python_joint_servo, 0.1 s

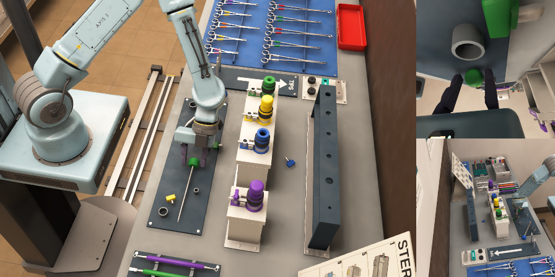R joints -48 49 -44 124 -1 28 93, 457 12 20, -1 -50 -86, 100 -3 0, 43. Torso joints 575. Base. Camera 597 -623 917, -12 62 -77, 98 19 0
arm.servo_j([-0.843, 0.863, -0.761, 2.173, -0.018, 0.494, 1.623])
arm.gripper.move(0.043)
torso.move(0.575)
base.move(0.000, 0.000, 0.000)

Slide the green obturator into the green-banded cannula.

arm.servo_j([-0.840, 0.866, -0.759, 2.179, -0.013, 0.482, 1.625])
